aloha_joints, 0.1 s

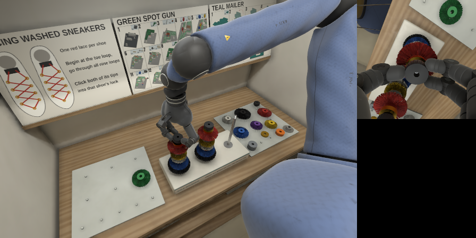R joints 144 34 -107 129 -73 44 168, 508 -104 1040, -1 -1 -100, 96 29 -1, 28, tips 0 -28 158, 15 22 160, -15 23 160. Torso joints 447. Base. Camera 152 131 1542, 61 -41 -68, -57 -82 -2
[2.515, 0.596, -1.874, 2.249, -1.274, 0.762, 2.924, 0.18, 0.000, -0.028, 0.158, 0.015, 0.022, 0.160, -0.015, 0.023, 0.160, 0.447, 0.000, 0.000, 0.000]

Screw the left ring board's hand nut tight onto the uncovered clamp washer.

[2.517, 0.596, -1.874, 2.246, -1.275, 0.764, 2.877, 0.20, 0.000, -0.030, 0.158, 0.015, 0.024, 0.160, -0.015, 0.025, 0.160, 0.447, 0.000, 0.000, 0.000]
